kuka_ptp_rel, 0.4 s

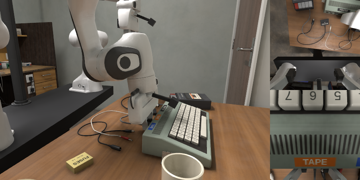R joints 7 23 8 139 -39 11 60, 530 -193 795, 17 -3 -99, -13 -99 0, 31. L joints 35 -14 6 135 2 59 40, 407 51 1066, 0 0 -100, 0 -100 0, 80. Camera 611 -733 1046, -22 94 -25, 97 23 1

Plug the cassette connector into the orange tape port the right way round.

R: PTP_REL {A1 -0.39, A2 0.35, A3 0.28, A4 -0.64, A5 0.41, A6 0.31, A7 -0.62}
R: GRIP(0.0)
